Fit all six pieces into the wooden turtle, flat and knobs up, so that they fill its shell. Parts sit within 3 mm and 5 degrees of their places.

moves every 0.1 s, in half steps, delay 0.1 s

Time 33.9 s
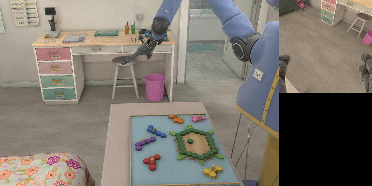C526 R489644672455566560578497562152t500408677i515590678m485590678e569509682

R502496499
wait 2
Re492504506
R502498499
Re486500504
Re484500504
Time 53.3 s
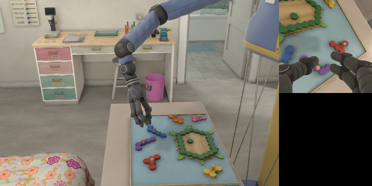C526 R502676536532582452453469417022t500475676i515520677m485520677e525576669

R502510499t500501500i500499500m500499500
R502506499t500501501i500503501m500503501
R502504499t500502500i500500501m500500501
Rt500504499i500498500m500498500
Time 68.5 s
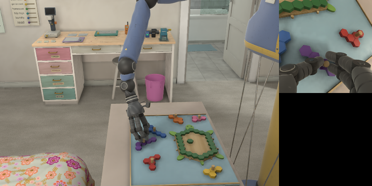C526 R501697536531582452453469417005t500485676i515509677m485515678e507547650

R502496499e490478478
R502484501e494480492
R504470501500502500500e498482506
R511456499500510500500e505482526
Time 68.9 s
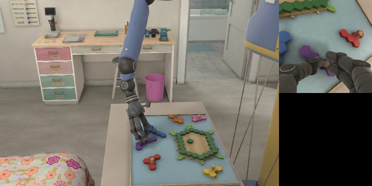C526 R501694536531582452453469417005t500485676i515509677m485515678e506542649

R522448496500522500500e513486548
R536460492498536499500e522504565
R545476488498546499500
R555492489498554501500
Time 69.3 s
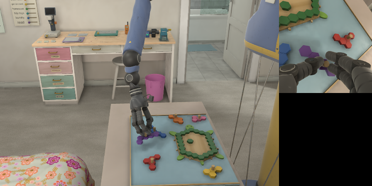C526 R506687535521582447438469428005t500485676i515509677m485515678e510542660

R556494487498556501500e534542560
R561498491498558501500e531544549
R563498492498558501500e528546538
R569498493497558503500e527554529
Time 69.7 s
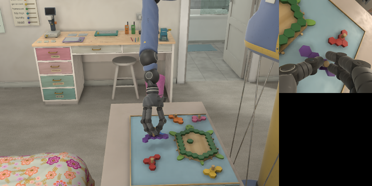C526 R518686533495581442413468463005t500485676i515509677m485515678e516550670

R570498496497558503500t500503499i500499500m500496499e526560518
R575500500497556503500m500495499e523566507
R579498501497556503500t500504499i500498500e523574494
R583498502497558503500m500494498e524584484
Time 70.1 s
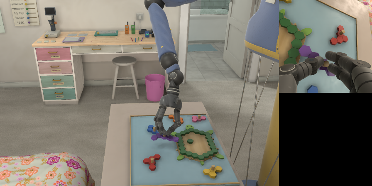C526 R532686532471580448406466501004t500485676i515508677m485515679e520563671

R582498504499556504500t500505498i500498499e524590474
R570500504499544502500m500493497e523580473
R553500503499532502500e517562472
R543500502499526502500e505546462
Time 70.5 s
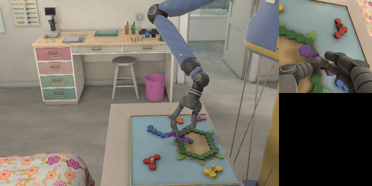C526 R544686534456579458411466530002t500486676i515506676m485515679e524579665

R541500502499524502500e484528426
R539500501501522502500e463510393
R532498499501518502500e452492375
R523500501501514502500e451480371
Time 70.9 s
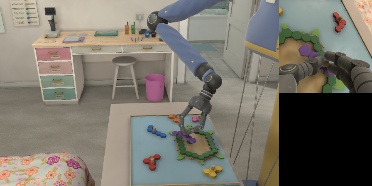C526 R553686535449579467418466545002t500486676i515506676m485515678e518582647

R523500499502512501500e449456372
R520500502501512502500e447430376
R516496503501512504500e463438408
R522496502501510502500e495488474
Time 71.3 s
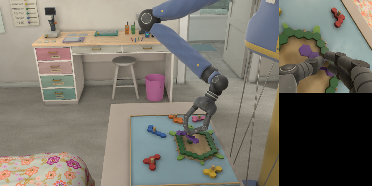C526 R555686534445578471423465553002t500486676i515506676m485515678e506567615

R531504514504510499500e512530522
R528502511502512501500t500502500i500501501m500494498e516538522
R525500506502512501500t500501500i500502501m500495498e516540515
R541502502502524501500e524558484
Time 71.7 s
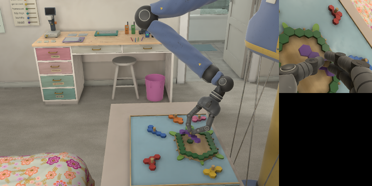C526 R560687537443578476427464559004t500485677i515507677m485515678e507571612

R569508508501540502500e538586455
R577512508501542502500t500503499m500496499e543592452
R561512506499534502500t500504499i500499500e539572460
R534508504499520502500e521536471
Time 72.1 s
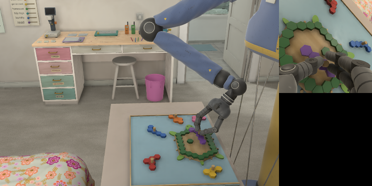C526 R573690539438579493445464575004t500485677i515508677m485515678e515588604

R515502500499510502500t500503499i500500501e510514482
R504500499t500502499i500501500
hold
hold
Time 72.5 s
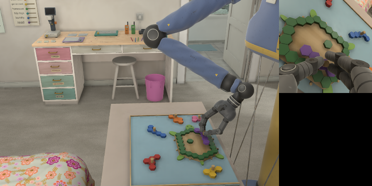C526 R575690539438578495449464578004t500485677i515508677m485515679e516590600

hold
R503500497498498499500e497490489
R504500495496498499500e492480472
R502502494496498499500
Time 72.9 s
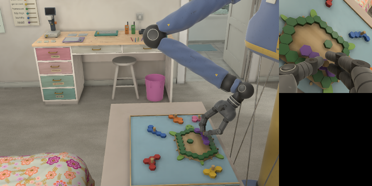C526 R575690539438578494448465578004t500485677i515508677m485515679e515588597

R504502495499498498500
R502502499
R502502499
R502502499
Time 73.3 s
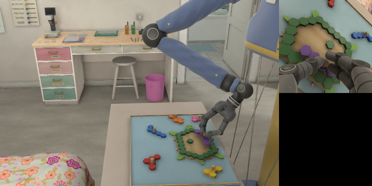C526 R575691538439579493447466578004t500485677i515508677m485515679e515588597

R502504499
R502506499
R502508499
R504508499
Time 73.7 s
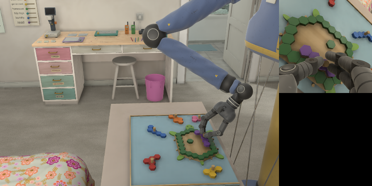C526 R575693538439579493447466578004t500485677i515508677m485515679e516589597

R504510501
R504508501
R504504499
R504500499
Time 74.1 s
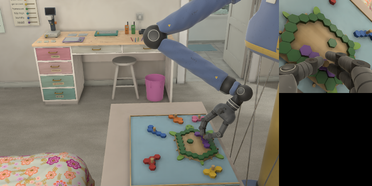C526 R576695538439579493447466578004t500485677i515508677m485515679e517590597

hold
hold
hold
hold
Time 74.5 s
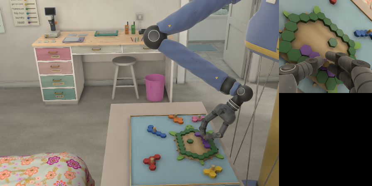C526 R576695539439579493447466578004t500485677i515508677m485515679e517590597

hold
R502498501
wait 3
R502498499500504500500t500501499m500498499
R504498499499508502500t500499500m500499500e502504494
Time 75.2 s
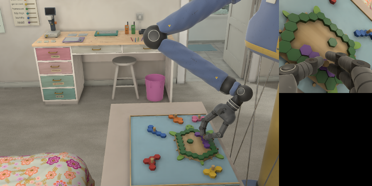C526 R576695539439579493447466578005t500485677i515508677m485515679e517590598

R504496501499510502500t500499500i500502500m500502500e502502486
R502494499499508502500t500497500i500503500m500503500
R502494499500506500500t500496500i500505500m500504500
R502492501t500493500i500511501m500507500e500498500
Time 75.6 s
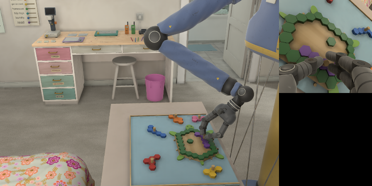C526 R576695539438578496452466581009t500483677i515510677m485517679e517591595

Rt500495500m500504500e497494497
R502496499i500508501
hold
hold
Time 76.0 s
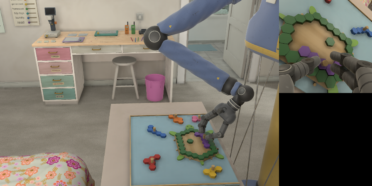C526 R576694539438579496452467581022t500477677i515521678m485522679e517590594

Rm500500499
hold
hold
R501498498
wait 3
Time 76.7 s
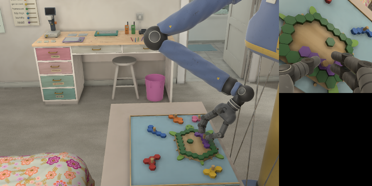C526 R576694539438579496452467581022t500477677i515522678m485522678e517590594

R502488499
R502474492
R502462473500492500500e492490527
R503458449501480498500e495502557
R502468417501466498500e503516566
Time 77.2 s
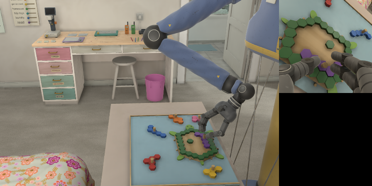C526 R576688535439579494449467579022t500477677i515522678m485522678e516589598

R500480389499456496500e511526553
R498492387499456496500
R500500396499460496500
R501504406499462496500
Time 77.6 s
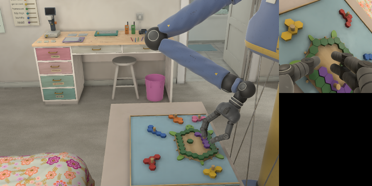C526 R575685511446581477426468559022t500477677i515522678m485522678e521599609

R500506425499468498500
R501506442498476499500
R501506446498478501500
R501508448498480499500
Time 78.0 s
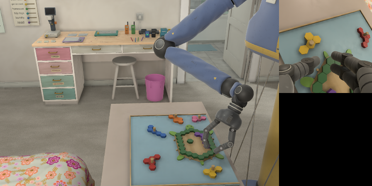C526 R574686499452582470417469546022t500477677i515522678m485522678e535615621

R500508450498480499500
R502510451498480499500e597578560
R501510446498478499500e595568545
R501514456498482499500
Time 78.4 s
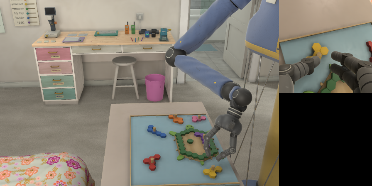C526 R574688488458583464411470534022t500477677i515522678m485522678e555631631

R501510475498490499500
R501506490
hold
hold
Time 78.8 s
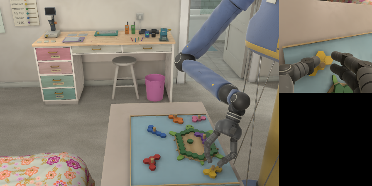C526 R574690484461583461409470528022t500477677i515522678m485522678e560635633

R504498499
hold
R504500499
R506506500
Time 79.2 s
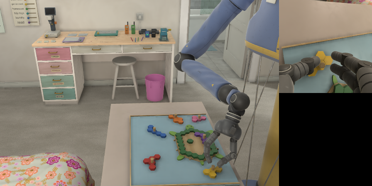C526 R574690484461583461409470528022t500477677i515522678m485522678e560634632

R506514502
R506520502
R504520501t500505500i500494500m500496500
R504518499
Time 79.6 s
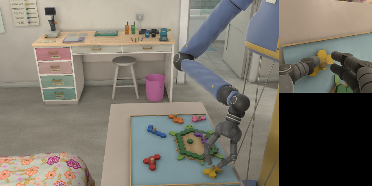C526 R574694484460583461409470528022t500477677i515522678m485522678e558634632

R502514499t500505500i500494500m500496500
R504508499t500505500i500494500m500496500
R504504499t500505500i500494500m500496500
Rt500505500i500494500m500496500
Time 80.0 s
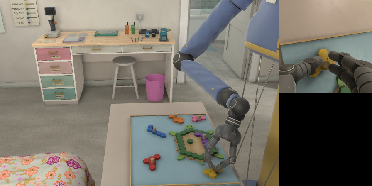C526 R574697484460583460409470528008t500484677i515513679m485516678e558634631

Rt500501500i500494500m500501500
Rt500502499i500499499m500498499
Rt500504498i500498498m500495498
Rt500506497i500498498m500494498
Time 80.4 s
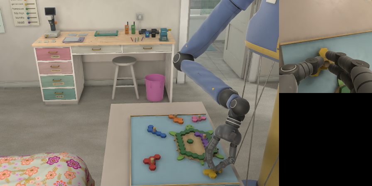C526 R574697484461583461409470528005t500486677i515509678m485517678e558634632

hold
Rt500505498m500494498
Rt500504499
R502494501
